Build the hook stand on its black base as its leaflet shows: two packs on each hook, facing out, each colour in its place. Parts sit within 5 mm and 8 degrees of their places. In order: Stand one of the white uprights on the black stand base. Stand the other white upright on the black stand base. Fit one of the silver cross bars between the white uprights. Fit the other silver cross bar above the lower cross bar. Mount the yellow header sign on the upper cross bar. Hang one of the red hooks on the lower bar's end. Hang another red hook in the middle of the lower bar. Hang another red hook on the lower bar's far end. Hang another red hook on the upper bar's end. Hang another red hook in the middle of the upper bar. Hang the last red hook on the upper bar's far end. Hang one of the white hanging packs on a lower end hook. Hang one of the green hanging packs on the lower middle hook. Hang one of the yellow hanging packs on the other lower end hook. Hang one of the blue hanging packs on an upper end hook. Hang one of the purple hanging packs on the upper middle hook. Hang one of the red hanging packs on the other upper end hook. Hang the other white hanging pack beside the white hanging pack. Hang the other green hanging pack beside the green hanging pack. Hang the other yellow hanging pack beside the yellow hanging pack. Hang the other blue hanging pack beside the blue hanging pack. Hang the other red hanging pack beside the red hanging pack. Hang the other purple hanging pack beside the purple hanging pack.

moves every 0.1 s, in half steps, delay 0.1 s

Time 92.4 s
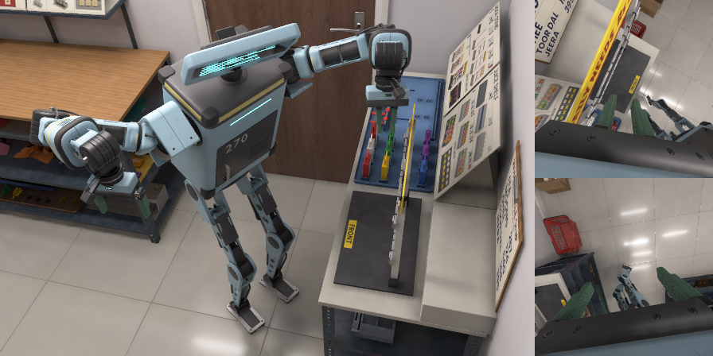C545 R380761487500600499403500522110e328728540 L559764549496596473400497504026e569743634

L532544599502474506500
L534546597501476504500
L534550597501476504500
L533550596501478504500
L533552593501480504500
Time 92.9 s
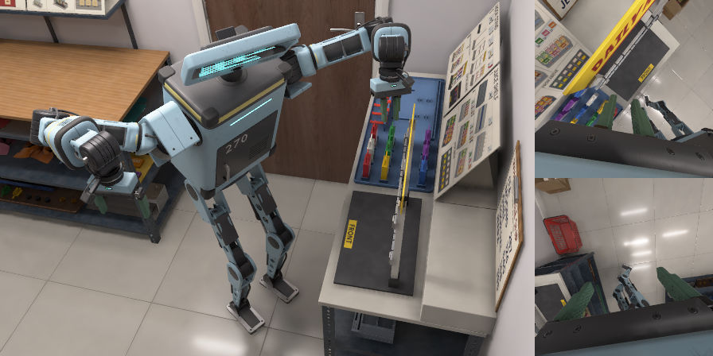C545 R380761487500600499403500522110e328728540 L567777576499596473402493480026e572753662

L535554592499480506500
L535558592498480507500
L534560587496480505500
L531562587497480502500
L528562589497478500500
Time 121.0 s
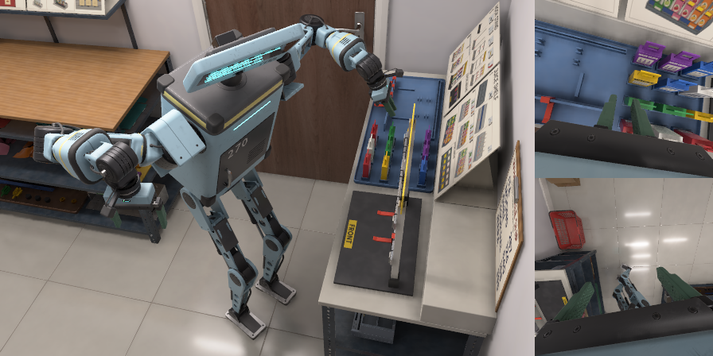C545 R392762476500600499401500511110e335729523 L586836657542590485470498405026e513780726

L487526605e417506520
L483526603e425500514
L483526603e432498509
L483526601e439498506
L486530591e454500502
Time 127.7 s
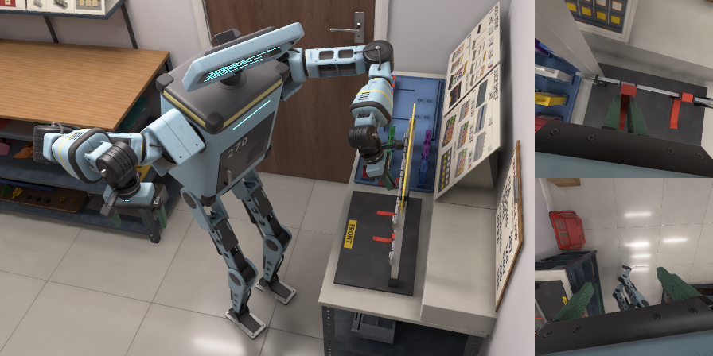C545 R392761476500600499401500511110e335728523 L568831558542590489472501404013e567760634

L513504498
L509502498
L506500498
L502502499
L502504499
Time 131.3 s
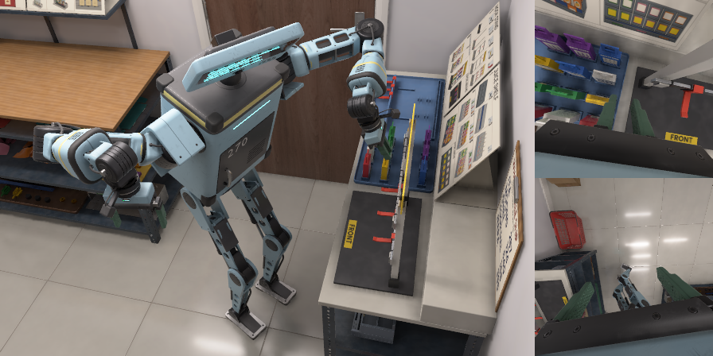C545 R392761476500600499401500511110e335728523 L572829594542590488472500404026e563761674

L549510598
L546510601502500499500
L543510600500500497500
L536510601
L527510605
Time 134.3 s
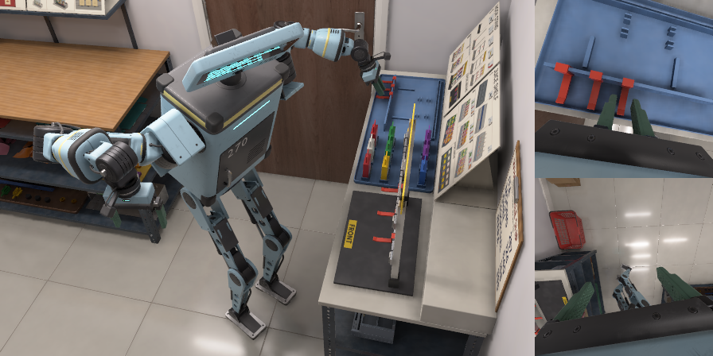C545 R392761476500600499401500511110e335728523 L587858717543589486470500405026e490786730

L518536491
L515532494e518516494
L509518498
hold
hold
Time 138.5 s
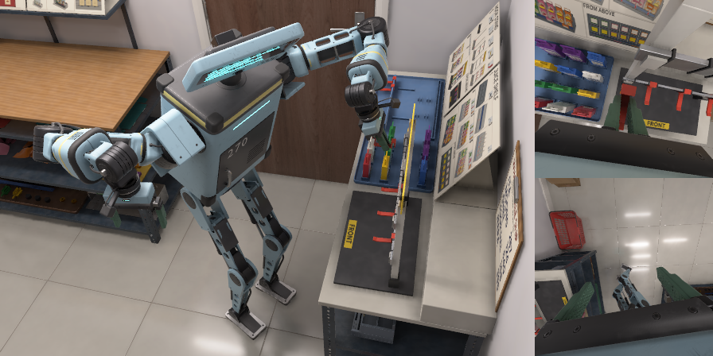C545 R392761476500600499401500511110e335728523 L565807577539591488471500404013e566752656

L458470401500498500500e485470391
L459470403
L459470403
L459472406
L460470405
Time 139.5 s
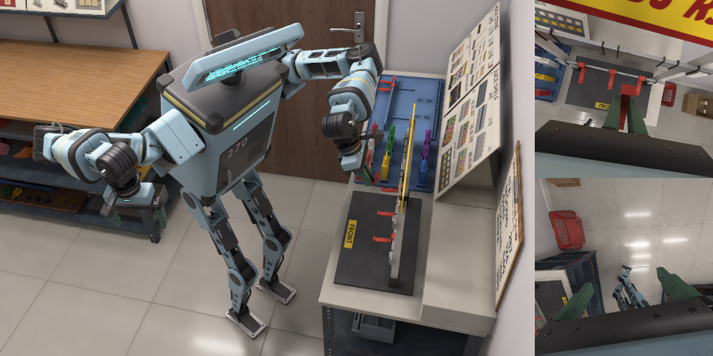C545 R392761476500600499401500511110e335728523 L545791524540591489472501404013e548741602

L524498436
L536506455
L535508473
L522504489
hold
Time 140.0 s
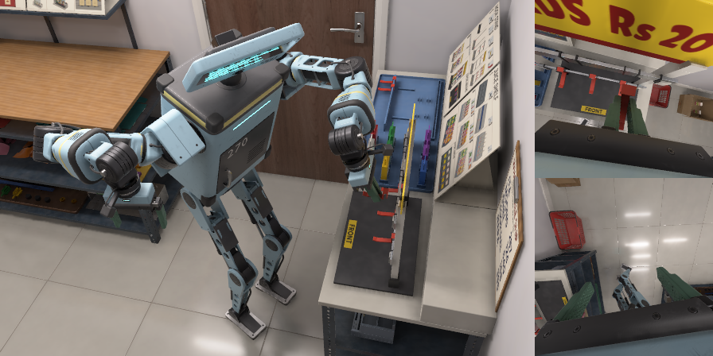C545 R392761476500600499401500511110e335728523 L549790509540591489472501404013e540745591

hold
hold
L514504495
L524506492502498499500
L526506491
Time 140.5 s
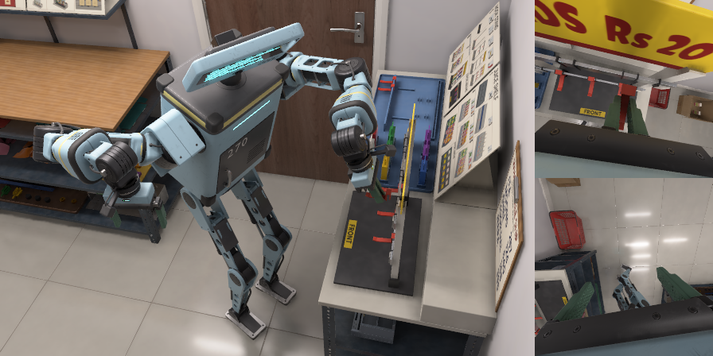C545 R392761476500600499401500511110e335728523 L551791508541591488471500404013e540745590

L520504493500500497500
L516502495499500498500
L515502496
L512500496
L506502498e496494498
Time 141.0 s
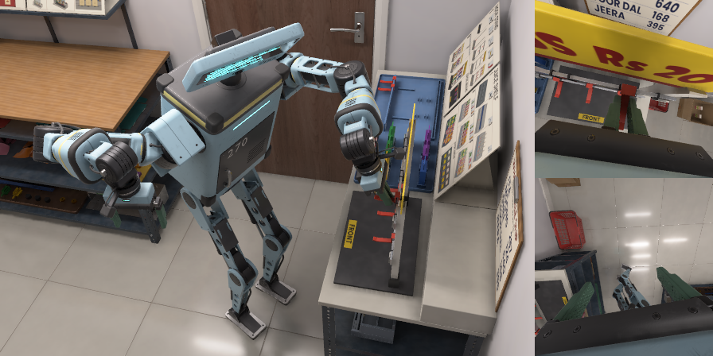C545 R392761476500600499401500511110e335728523 L556792506542590489472501404013e539747589

L502502499
L500502500
L500508500
L500512500
L500516500
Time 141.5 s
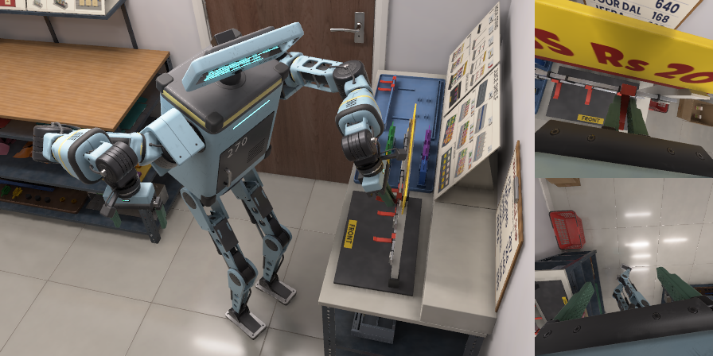C545 R392762476500600499401500511110e335728523 L557793506542590489472501404013e539747589

L498516501
L498514501
L498512501
L500508500
hold
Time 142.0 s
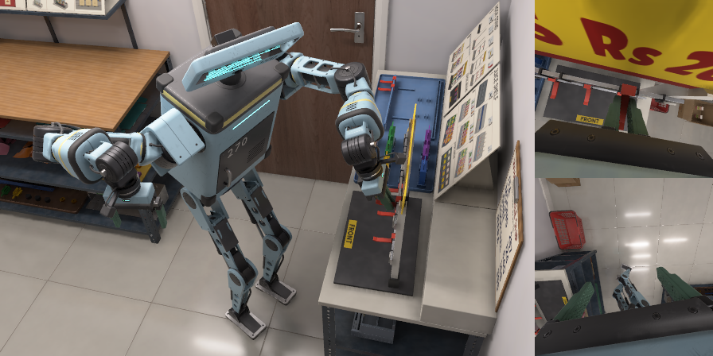C545 R392761476500600499401500511110e335728523 L557796506542590489472501404013e540749589

hold
L500502500500500500513
hold
hold
hold
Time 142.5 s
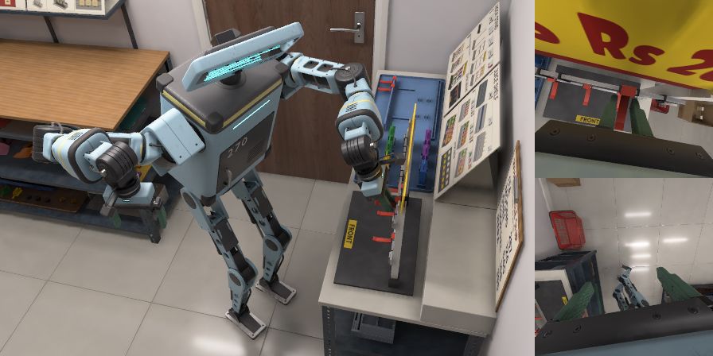C545 R392761476500600499401500511110e335728523 L557797506542590489472501404026e540749589

hold
hold
L488476504
L473452508
L454446512
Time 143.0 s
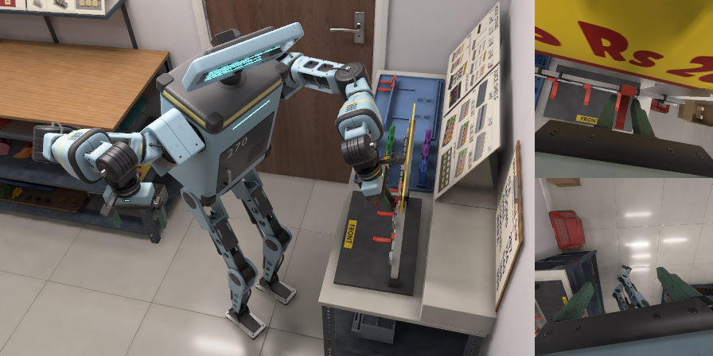C545 R392762476500600499401500511110e335728523 L556795507542590489472501404026e540748589

L442460519
L443478528e504474515
L457492540e515476526
L488508560500500500500
L518518577
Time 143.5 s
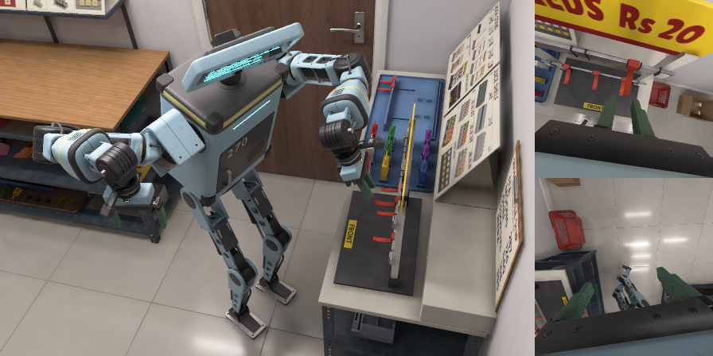C545 R392762476500600499401500511110e335728523 L544786511542590489472501404026e540741593

L539530591
L547530595e563508590
L548530597500502500500e557508595
L547530598e551514597
L547532598e543516600
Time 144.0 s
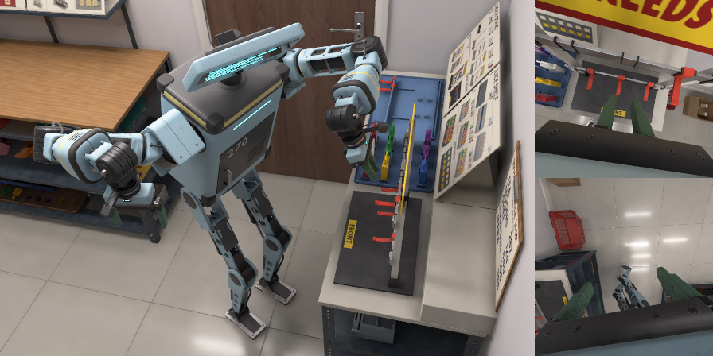C545 R392762476500600499401500511110e335728523 L550792534542590488472500404026e556742615

L548534599e536520601
L548530599e529520604
L545534599e523526606
L545532599e515528609
L545532599e506528611
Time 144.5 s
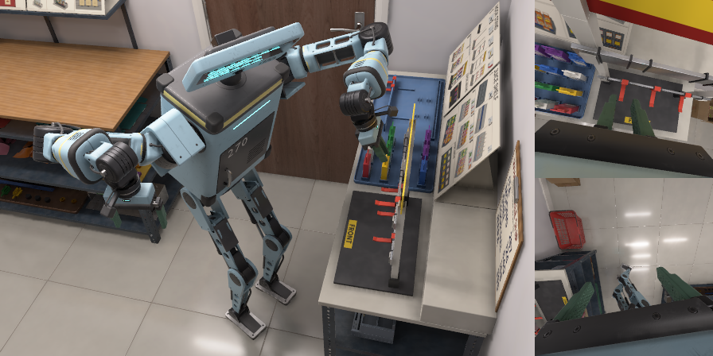C545 R392762476500600499401500511110e335728523 L563802564541590487471500404026e565747643

L545532599500500500500
L546532601
L543532600
L543534600502500499500
L542534601
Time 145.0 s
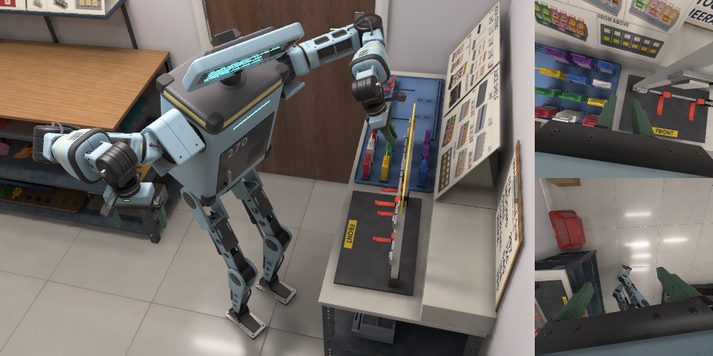C545 R392761476500600499401500511110e335728523 L573810588541590487471499404026e563757674

L542534601
L540534603
L536532603500500497500
L533532606
L528532607
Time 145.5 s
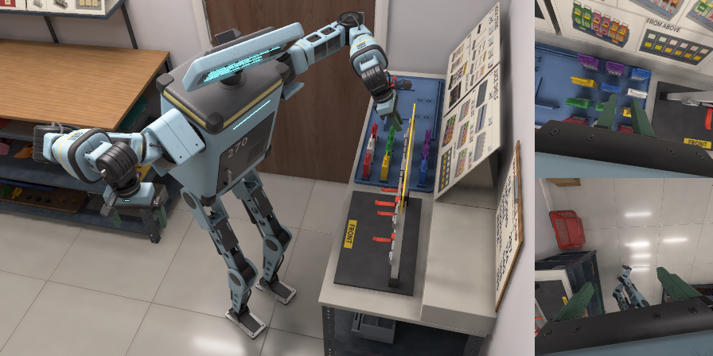C545 R392761476500600499401500511110e335728523 L584820618542590487470500405026e549768701

Re502500499 L524530607e420536570
L519530608e416538564
L517530608e414532555
L512530609e417526546
L509528611e414520543
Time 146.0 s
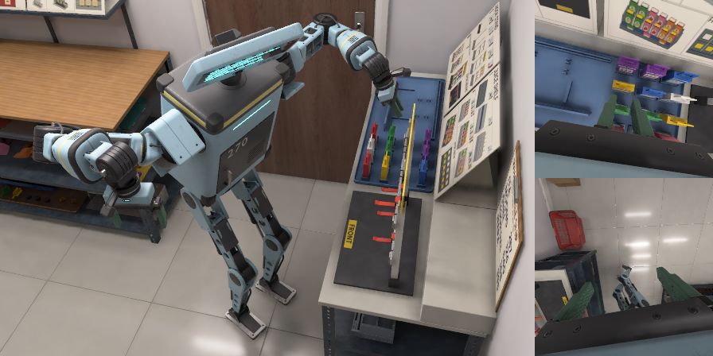C545 R392761476500600499401500511110e335728523 L590828647542590486470499405026e527777720

L505526609502500499500e417514536
L502526609e421514528
L499530611e426516521
L499522611500500500500e432510516
L496524611e440504513
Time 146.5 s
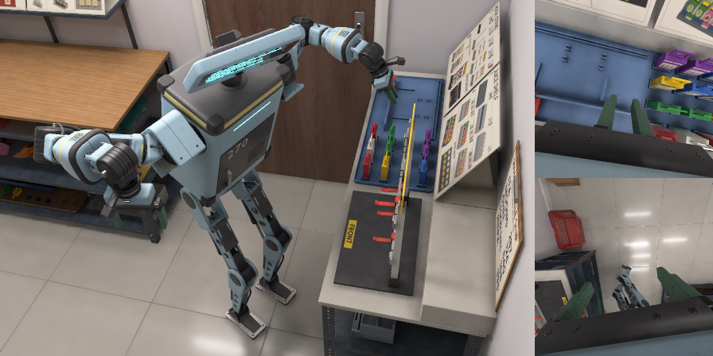C545 R392762476500600499401500511110e335729523 L591836676542590486470500405026e505782728

L492528612e446506508
L493524610e452506506
L492524609e462506503
L492524609e468508501
L494526608e477510500
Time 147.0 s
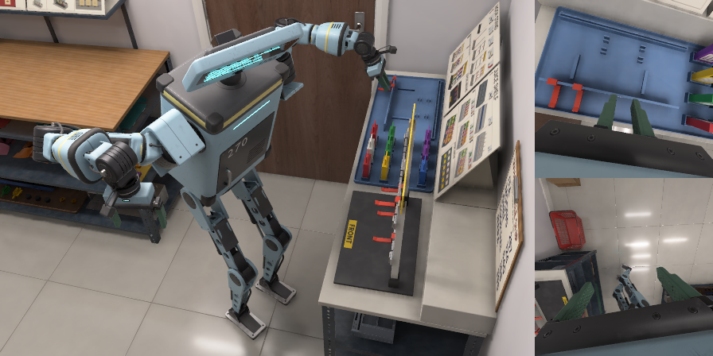C545 R392761476500600499401500511110e335728523 L589842706542590486470499405026e491783730

L496528601e489512498
L504536578500500500500e502518496
L513546550
L518548524
L518538507
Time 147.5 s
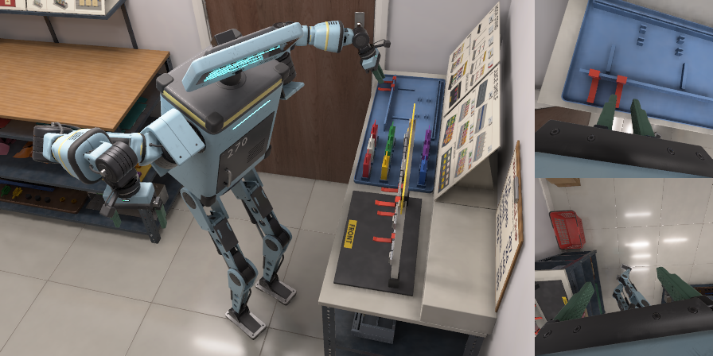C545 R392762476500600499401500511110e335728523 L589852729542589486470499405026e491787729

L510520497
L502506499
hold
L500500500
L502504499
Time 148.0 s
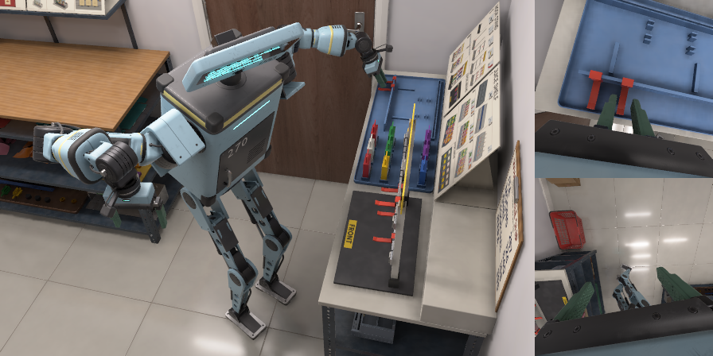C545 R392761476500600499401500511110e335728523 L591857730542589486470500405026e494789729

L510518497
L518534494
L520538493
L515532496
L509518498
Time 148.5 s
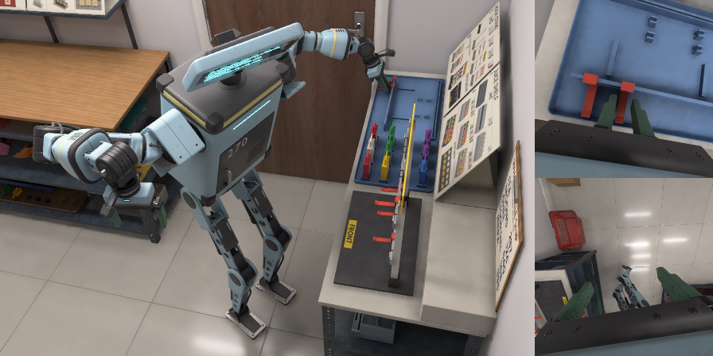C545 R392761476500600499401500511110e335728523 L594863729542590486470500405026e498791728

hold
hold
L500498500500500500474
L500500500
hold
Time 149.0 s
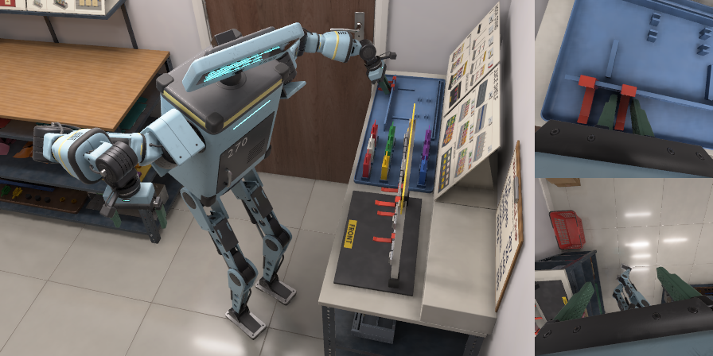C545 R392761476500600499401500511110e335728523 L595865729542589486470500405017e499792727

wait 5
L499502498
hold
hold
L499474498
L499446496e488480507
L499428483e489476508
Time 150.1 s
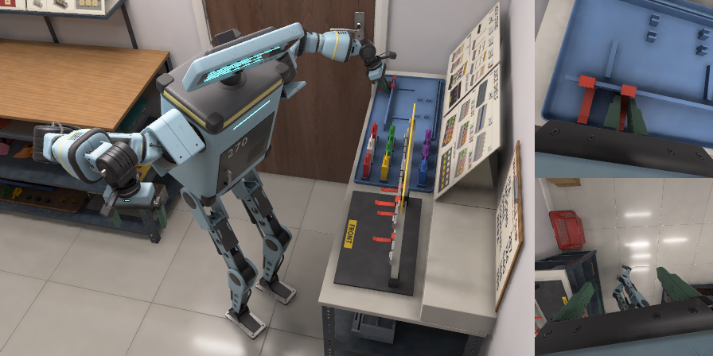C545 R392761476500600499401500511110e335728523 L595865729542589486470500405013e499791727

L499428466e489474508
L500440437501500502500e495474506
L502454413e505480504
L501462399
L499462396498498501500
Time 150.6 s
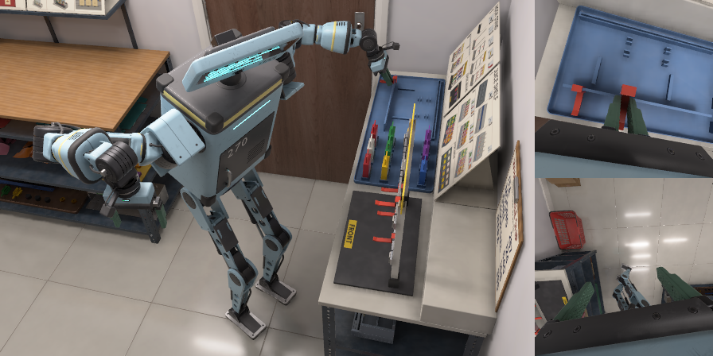C545 R392762476500600499401500511110e335728523 L595847716542590487470500405013e496785729

L494466396500498503500
L495464398e529492495
L494464396e537494492
L494464396e544492489
L491464399e548492487
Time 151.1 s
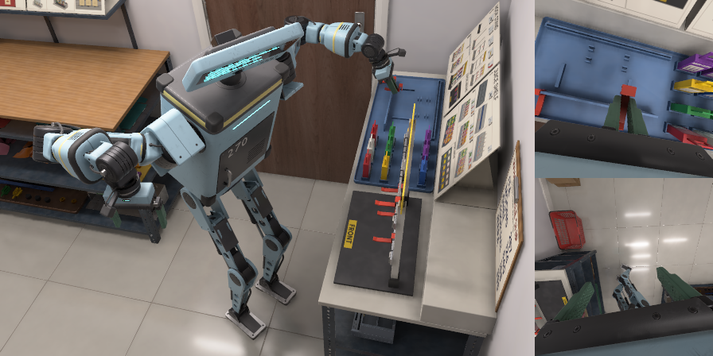C545 R392761476500600499401500511110e335728523 L594836688541590487471500404013e503781729

L490464397500498503500e555494483
L487464397
L486464395
L483466398
L480464397
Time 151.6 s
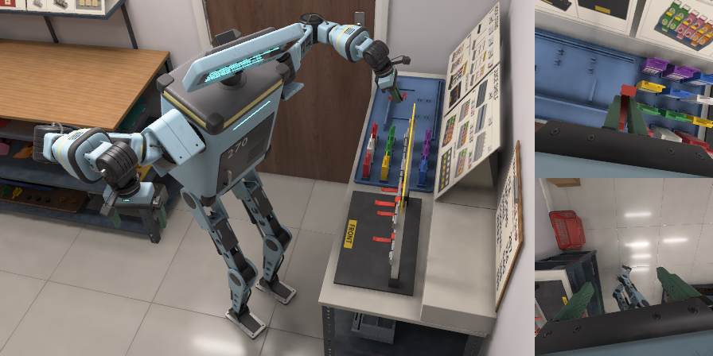C545 R392761476500600499401500511110e335728523 L591827660540591488472500404013e519777724

L478464399
L475464398
L474464397
L471466399
L469466400
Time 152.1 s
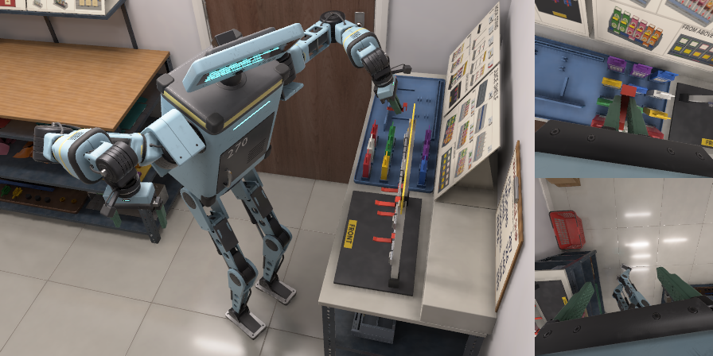C545 R392761476500600499401500511110e335728523 L586817633540591489472500404013e539771711

L467466400e570466420
L465466398e565458410
L464466399499500498500e556454405
L462468401
L462466401
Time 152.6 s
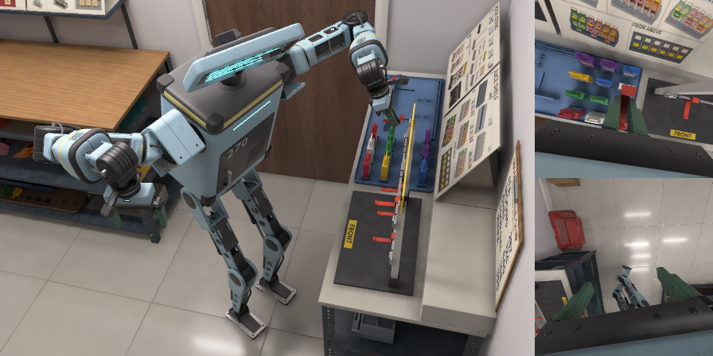C545 R392762476500600499401500511110e335728523 L577808606540591489472501404013e557761689

L459474403
L458470401e523462392
L458470401e513460392
L456470403e504462389
L455468404
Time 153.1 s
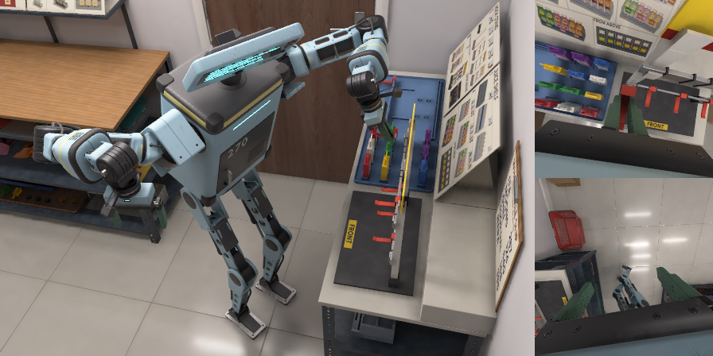C545 R392762476500600499401500511110e335728523 L568800582541591489473501404013e565751659

L455472404
L455472404
L455474404
L458476409e469478406
L469478416e466478418
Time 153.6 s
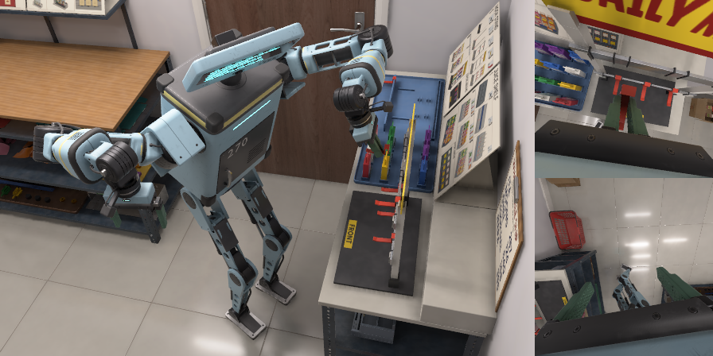C545 R392761476500600499401500511110e335728523 L556792553541591489473501404013e562744630

L494486426
L520500437498502501500
L533506455
L532506473
L520502487
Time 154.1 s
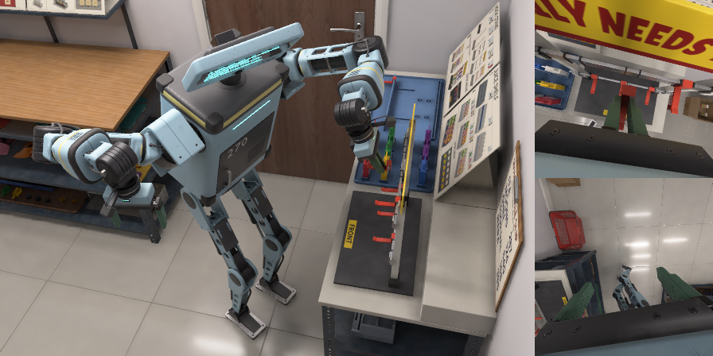C545 R392762476500600499401500511110e335728523 L556789534541591489472501404013e556743614

hold
L500500500
hold
L503502500
L509506498
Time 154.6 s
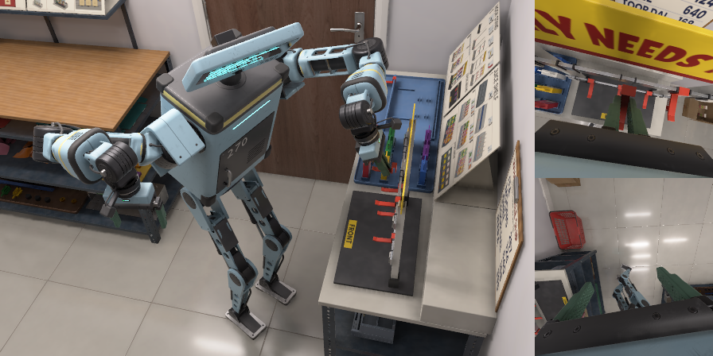C545 R392761476500600499401500511110e335728523 L558790533541590488472500404013e556744613

L516510498
L518510497
L518508497
L515506496
L512504496
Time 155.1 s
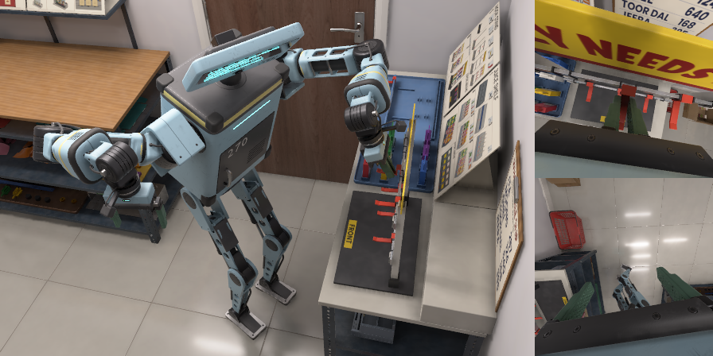C545 R392761476500600499401500511110e335728523 L562792532541591488472500404013e557745613

L509502496
L506504498
hold
L500504500
L500508500
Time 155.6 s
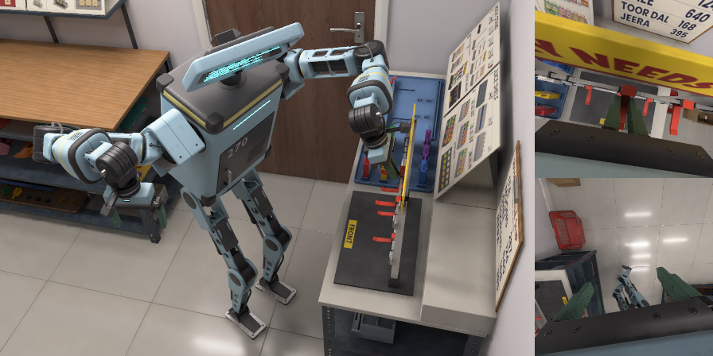C545 R392761476500600499401500511110e335728523 L564792532541591488472500404013e557746613

L500512500
L500514500
L498516501
L498514501
L500512500
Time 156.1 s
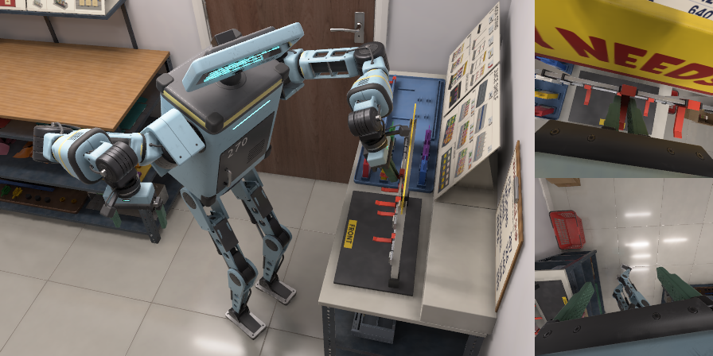C545 R392761476500600499401500511110e335728523 L564796532541590488472500404013e557747613

L500508500
hold
hold
L500502500501500502500
hold
